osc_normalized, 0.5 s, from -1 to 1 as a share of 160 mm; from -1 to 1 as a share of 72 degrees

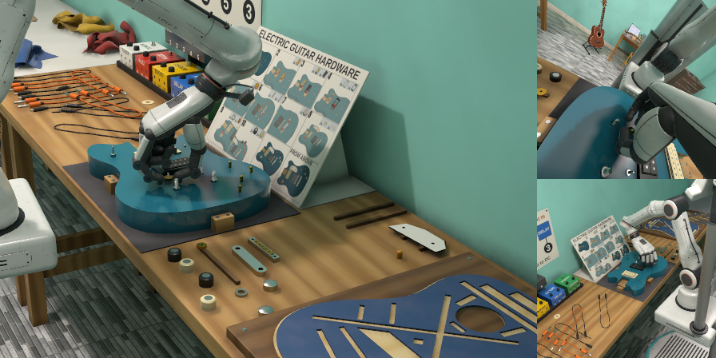R 413 -97 848, -6 1 -100, -99 12 6, 5, tips 26 48 154, 25 87 157, 9 62 105, -14 57 94, -30 55 84. Base. Camera -65 -1515 1520, 40 82 -41, 90 -43 2

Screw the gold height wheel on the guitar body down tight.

[0.010, 0.079, 0.010, 0.002, 0.031, 0.147, 0.91, -0.016, -0.015, 0.005, 0.000, 0.000, 0.000, 0.000, 0.000, 0.000, 0.000, 0.000, 0.000, 0.000, 0.000, 0.000, 0.000, 0.000, 0.000]
